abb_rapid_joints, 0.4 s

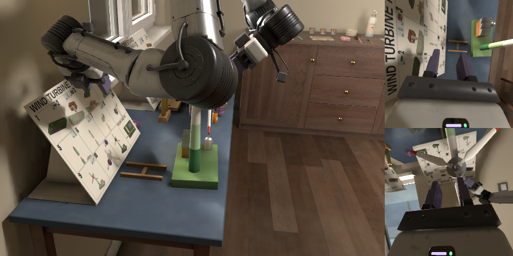R joints -35 6 -97 104 -83 -95 83, -78 93 324, 73 5 -68, -4 100 3, 35. L joints -21 36 -11 129 65 -80 113, 240 192 294, -6 -64 -77, -100 9 0, 38. Torso joints 734. Base. Camera -99 995 581, 11 -90 -43, -99 -13 3
T_ROB_R: MoveAbsJ [-34.9,5.6,-97.4,103.6,-83.2,-95.3,82.8], vmax, fine, tool0;
T_ROB_R: g_MoveTo 34.8;
T_ROB_L: MoveAbsJ [-21.1,36.1,-10.9,128.9,64.9,-80.3,113.4], vmax, fine, tool0;
T_ROB_L: g_MoveTo 38.1;
Set_torso [733.9];
Set_base [0.0,0.0,0.0];

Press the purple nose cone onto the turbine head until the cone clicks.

T_ROB_R: MoveAbsJ [-35.1,18.1,-93.1,115.7,-73.7,-92.2,97.9], vmax, fine, tool0;
T_ROB_R: g_MoveTo 61.8;
T_ROB_L: MoveAbsJ [-21.1,36.1,-10.8,129.0,64.9,-80.4,113.5], vmax, fine, tool0;
